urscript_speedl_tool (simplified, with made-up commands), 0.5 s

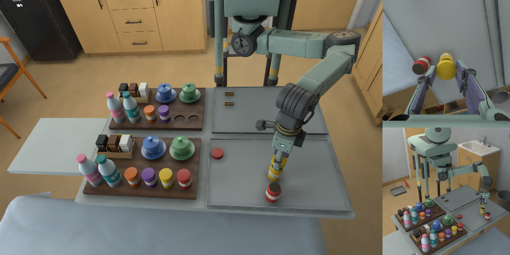R 206 684 440, 1 100 0, 47 -1 88, 43. Base. Camera 804, -8 76 65, 100 10 0

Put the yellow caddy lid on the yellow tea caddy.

speedl(in_tool([0.000, -0.001, 0.019, 0.00, 0.00, 0.00]), a=5)
rq_move(195)
set_base([0.000, 0.000, 0.000])
